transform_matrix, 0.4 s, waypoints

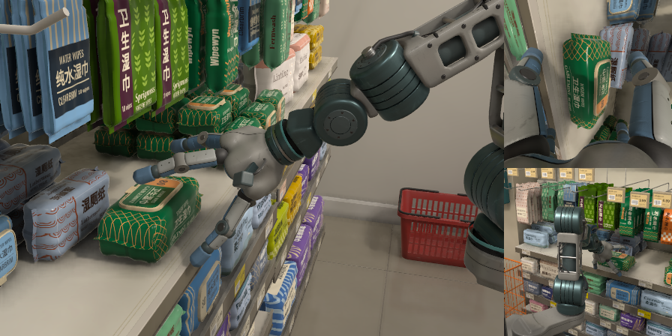R 668 1 70, 82 -1 -58, 40 -71 58, 160, tips 0 -100 154, 93 0 158, 0 94 158, -105 0 151. Camera 370 807 443, 23 -91 -36, -97 -25 3
matrix: 0.413 0.401 0.818 0.668 0.703 -0.711 -0.006 0.001 0.579 0.577 -0.576 0.070; gripper: 0.160; thumb: 0.000 -0.100 0.154; index: 0.093 0.000 0.158; middle: 0.000 0.094 0.158; ring: -0.105 0.000 0.151

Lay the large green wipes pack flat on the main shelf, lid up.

matrix: 0.452 0.440 0.776 0.616 0.702 -0.712 -0.005 0.001 0.550 0.547 -0.631 0.088; thumb: 0.000 -0.094 0.157; ring: -0.093 0.000 0.157
